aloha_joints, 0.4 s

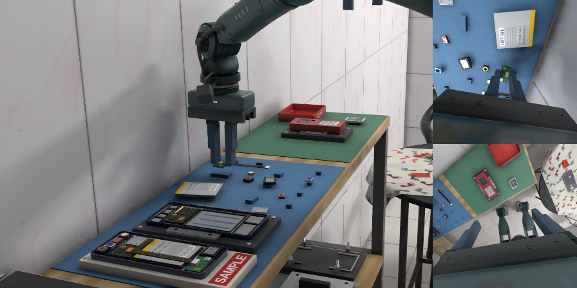R joints 125 7 -95 78 -56 97 -109, 416 29 282, 0 0 -100, 0 -100 0, 110. L joints -46 124 22 90 115 -63 -65, 461 436 42, 0 1 -100, 98 19 1, 20. Torso joints 353. Camera -260 1240 382, 65 -71 -28, -75 -66 -4
[-0.801, 2.164, 0.382, 1.573, 2.012, -1.099, -1.139, 0.18, 2.180, 0.119, -1.653, 1.354, -0.977, 1.693, -1.895, 1.00, 0.353]

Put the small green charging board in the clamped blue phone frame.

[-0.399, 1.852, 0.131, 1.692, 1.795, -1.266, -1.185, 0.15, 2.179, 0.119, -1.654, 1.356, -0.978, 1.691, -1.894, 1.00, 0.354]
